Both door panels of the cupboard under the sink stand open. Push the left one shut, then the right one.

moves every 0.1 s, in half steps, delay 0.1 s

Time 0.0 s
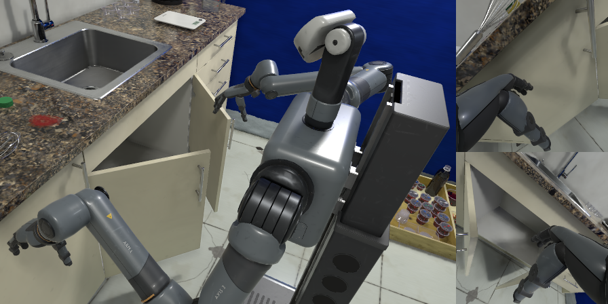C538 R525676528501600500408501540096t517487622i529606624m506607625r482607621e635612505 L415688373500600500592500460096t517513622i529394624m506393625r482393621e509681330

hold
L510502511
L526506527503502501500
L545510546
L558514561503502501500
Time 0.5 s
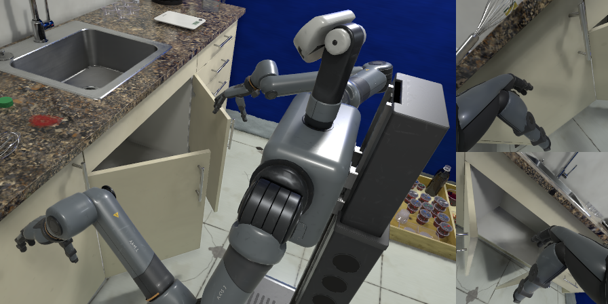C538 R525676528501600500408501540096t517487622i529606624m506607625r482607621e635612505 L420689379499600502591501460096t517513622i529394623m506393625r482393621e513682331

L568518570503504503500
L571518575505504503500
L571518575504504501500
L573520575504504501500
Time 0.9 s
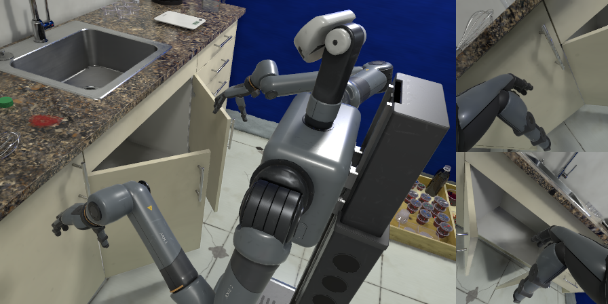C538 R525676528501600500408501540096t517487622i529606624m506607625r482607621e635612505 L436693396497600504590504457096t517513622i529394623m506393625r482393621e522686335

L573520575505504503500
L573520575
L573522575503504501500
L571522575504504501500
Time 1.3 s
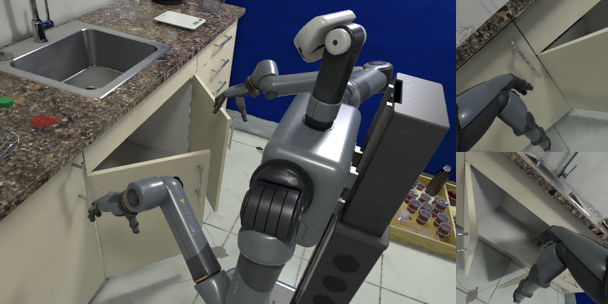C538 R525676528501600500408501540096t517487622i529606624m506607625r482607621e635612505 L452697412495600507589507455096t517513622i529394623m506393625r482393621e532688339

L571522575504504501500
L573522575505504503500e526502515
L573522575505504503500e506500500
L571522575505504503500e502500506
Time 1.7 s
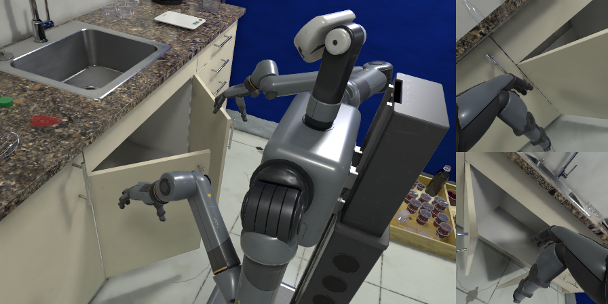C538 R526676528501600500408501540096t517487622i529606624m506607625r482607621e635612505 L468702429494599510588510453096t517513622i529394623m506393625r482393621e537689342

L571522573505504503500e491502509
L571522575504504501500e485502513
L571522575504504501500e477502520
L570522576507504502500e457502523
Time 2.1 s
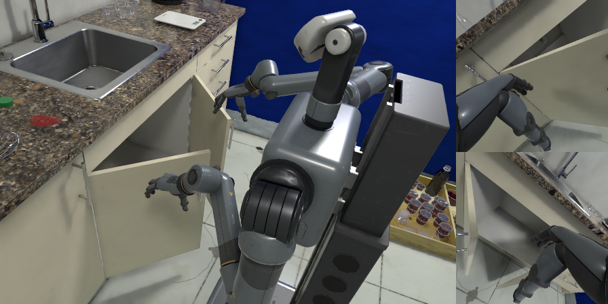C538 R525676528500600500408501540096t517487622i529606624m506607625r482607621e635612505 L484707446492599514586513451096t517513622i529394623m506393625r482393621e534689345

L565522575e439500531
L560522573e453498547
L549516564e485500551
L533510548e502500544
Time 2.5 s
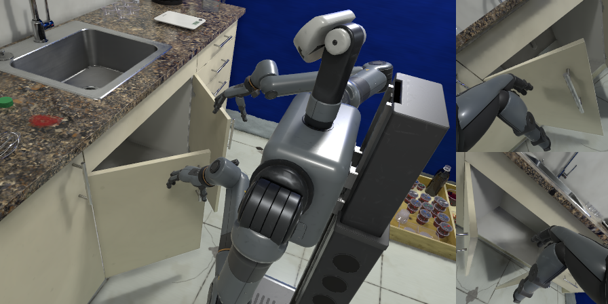C538 R525676528501600500408501540096t517487622i529606624m506607625r482607621e635612505 L497711462492598515586515450096t517513622i529394623m506393625r482393621e525689354

L516504530
hold
L501500502
L500500500
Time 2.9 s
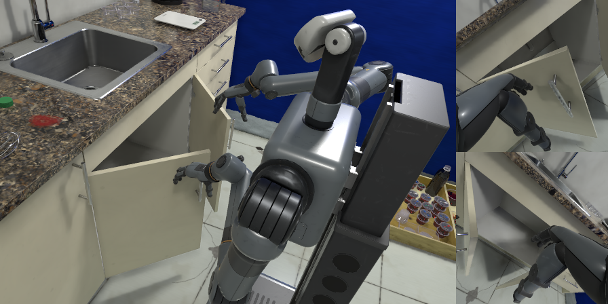C538 R525676528501600500408501540096t517487622i529606624m506607625r482607621e635612505 L499712466492598516585515450096t517513622i529394623m506393625r482393621e525689358

hold
L495502510
L488502527499500503500
L479502539499502504500
L470504544504506507500
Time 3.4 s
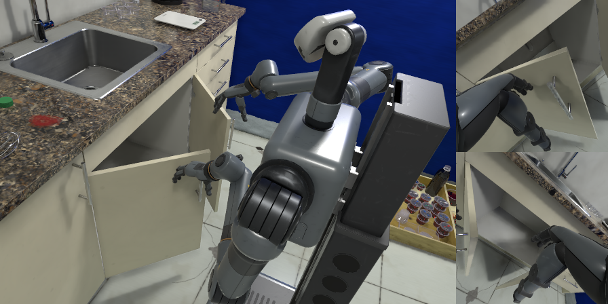C538 R525676528500600500408501540096t517487622i529606624m506607625r482607621e635612505 L497712470491598515585516450096t517513622i529394623m506393625r482393621e524689363

L458506550508508510500
L443510557507510515500
R504500511501504504500e508512493 L434510562508512516500
R511502532503510509500e515536482 L429510559506510519500
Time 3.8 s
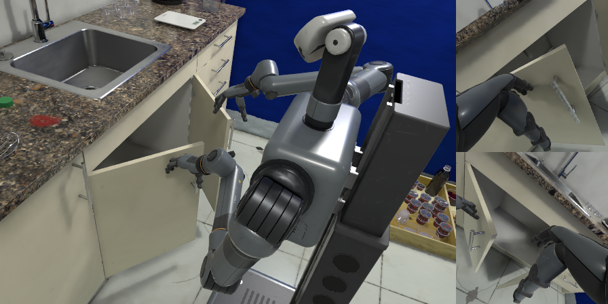C538 R526676528500600500408500540096t517487622i529606624m506607625r482607621e636613504 L487714482483597520580525445096t517513622i529395624m506393625r482393621e516686370

R521510556503516516500e527566466 L429508553505510522500
R530518577504520520500e527598453 L429506547503510522500
R533528588506522523500e517618444 L432506537501508523500
R534540590506524525500e505606446 L440506528499506522500
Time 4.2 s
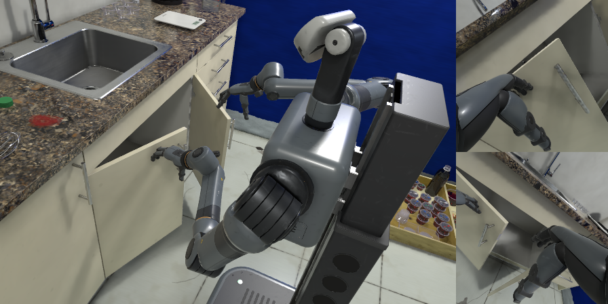C538 R530679542488599504415487551096t517487622i529606623m506607625r482607621e641633495 L471716493470592524571538440096t517513622i529394623m506393625r482393621e507681378

R533550588508526525500e496584455 L448504521497506518500
R532558584508526523500e489574461 L457502516497506516500
R528568577507522521500e479574467 L462502513496504514500
R523578570506520519500e470574472 L466500511496502512500
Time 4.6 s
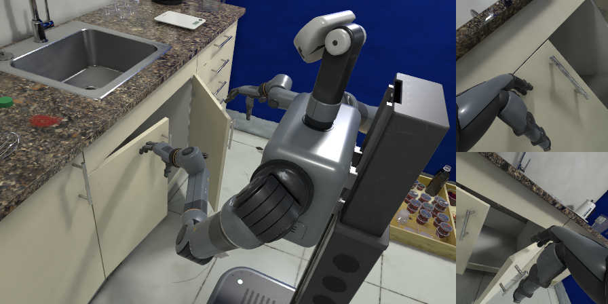C538 R537690562471595512430471565096t517487622i529606623m506607625r482607621e638650486 L460717498459588523562545436096t517513622i529394623m506393625r482393621e502677382

R509586554504514513500 L470500510495502510500e482482515
R497590537 L473500507495502510500e478482511
R490578520 L476500504496502508500e478482509
R487558506 L480500503496502508500e482484508
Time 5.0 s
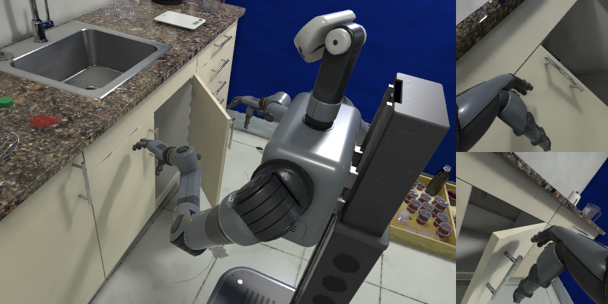C538 R538709572465592517438464569096t517487622i529606623m506607625r482607621e631661486 L453717500452586520558548434096t517513622i529394623m506393625r482393621e498673385

R489532499 L486498503e487490506
R496512499
hold
hold
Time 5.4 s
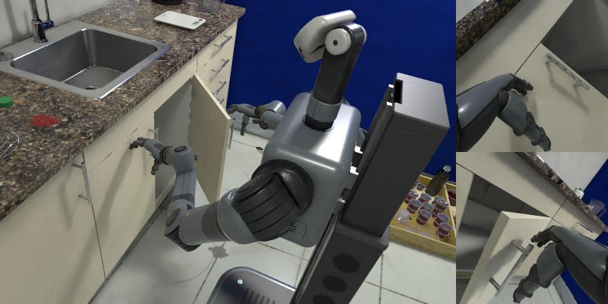C538 R536716572465592517438464569096t517487622i529606623m506607625r482607621e628664485 L451716500450584520556548432096t517513622i529394623m506393625r482395622e497672386

R497498499 L499500496r500497499
R484498490502502499500 L511498484
R469498483504502499500 L528494470r500497499
R459498478504498499500 L544488454r500499500
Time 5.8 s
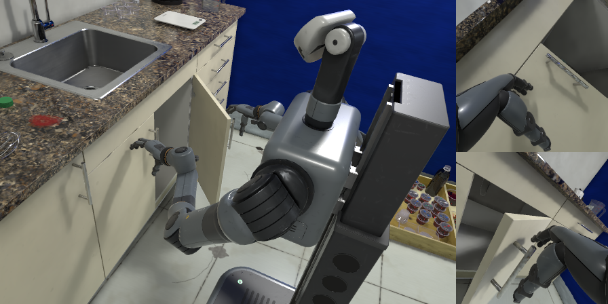C538 R533716571466592519438463570096t517487622i529606623m506607625r482607621e626668483 L453716497450585520556548433096t517513622i529394623m506393625r482392621e497674382

R452496476499496498500 L554486442498500501500r500501500
R435496475497492499500 L558486439e508524436
R423498477496490499500 L554486442
R413498480496490501500 L544490454
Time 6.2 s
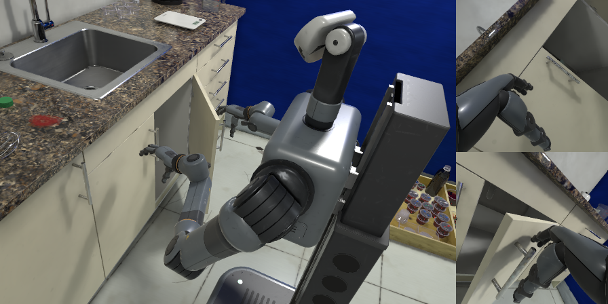C538 R519715565466593515435465567096t517487622i529606623m506607625r482607621e619672485 L465712484450585519556548432096t517513622i529394623m506393625r482393621e499680368

R411500485497490503500 L532494468
R411500492497492505500 L516498484
R415502499500492506500
R423502502501494508500 L500500500
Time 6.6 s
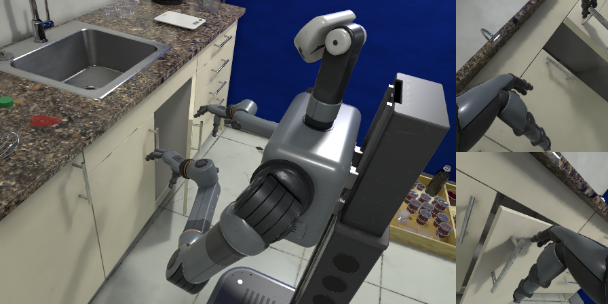C538 R500716563462592511431464563096t517487622i529606623m506607625r482607621e606676490 L469712480450585519556548432096t517513622i529394623m506393625r482393621e501681364

R432502506501494508500
R441502507502496506500
R448500509504498505500
R452502508502498506500
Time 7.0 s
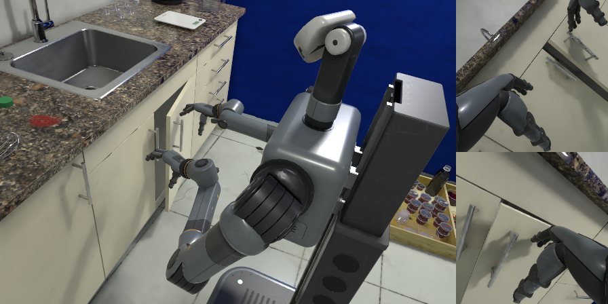C538 R486716565457590511431460560096t517487622i529606623m506607625r482607621e595678493 L469712480450585519556548432096t517513622i529394623m506393625r482393621e501681364

R459502509503496508500
R465502509504498505500
R469502508503500503500
R473500507503498503500
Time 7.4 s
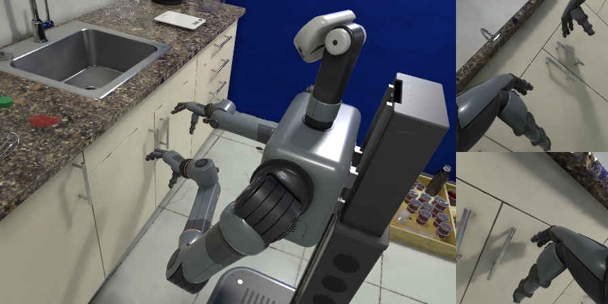C538 R478717567454588512432456559096t517487622i529606623m506607625r482607621e587679495 L469712480450585519556548432096t517513622i529394623m506393625r482393621e501681364

R477500508503498503500
R487500506
hold
hold
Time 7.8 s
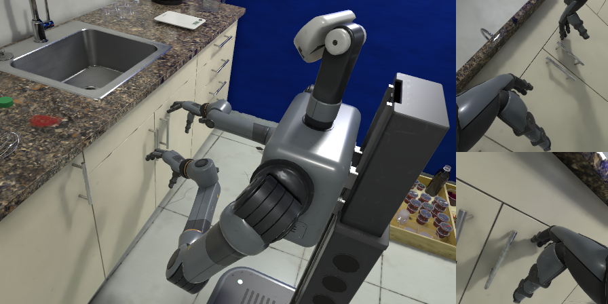C538 R474717568452587513432454557096t517487622i529605624m506607625r482607621e584678496 L469711480450585519556548432096t517513622i529394623m506393625r482393621e501681364

R518496496
R538492494
R560490491
R572486489
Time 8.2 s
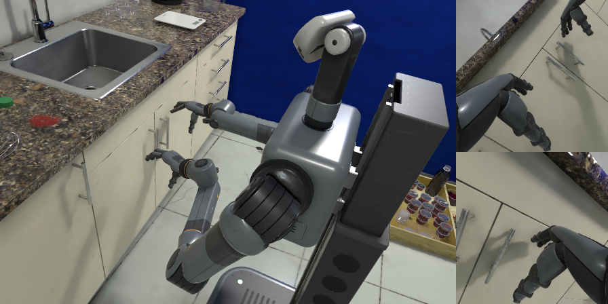C538 R482715567452587513432454557096t517487622i529606624m506607625r482607621e592678495 L469712480450585519556548432096t517513622i529394623m506393625r482393621e501681364

R576486487
R572488489
R556490490
R538492494
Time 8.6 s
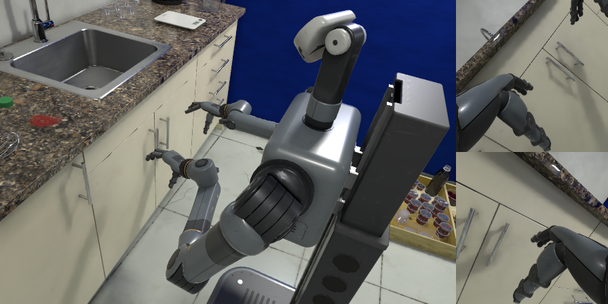C538 R497712564452587513432454557096t517487622i529606623m506607625r482607621e607674492 L469711480450585519556548432096t517513622i529394623m506393625r482393621e501681364

R520496497
hold
hold
hold
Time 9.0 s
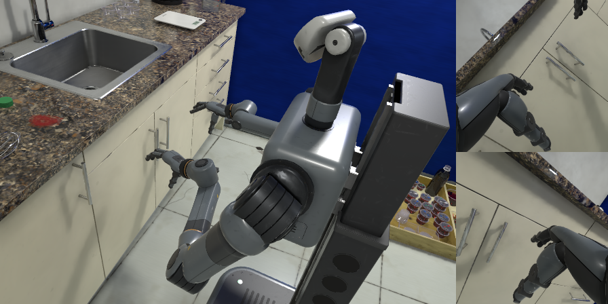C538 R500712564452587513432454557096t517487622i529606623m506607625r482607621e610673492 L469712480450585519556548432096t517513622i529394623m506393625r482393621e501681364

hold
hold
hold
hold
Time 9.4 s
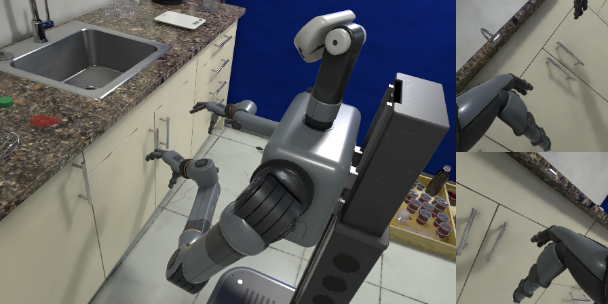C538 R500712564452587513432454557096t517487622i529606624m506607625r482607621e610673492 L469712480450585519556548432096t517513622i529394623m506393625r482393621e501681364

hold
R500500500
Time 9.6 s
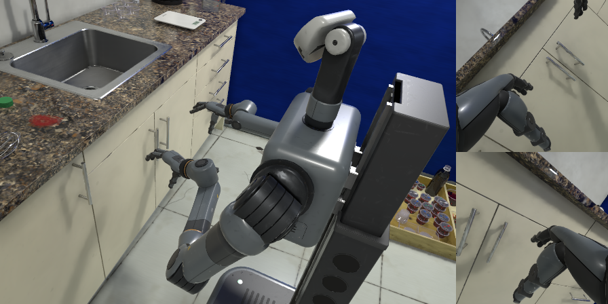C538 R500712564452587513432454557096t517487622i529606623m506607625r482607621e610673492 L469712480450585519556548432096t517513622i529394623m506393625r482393621e501681364

hold
hold
hold
hold
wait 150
done
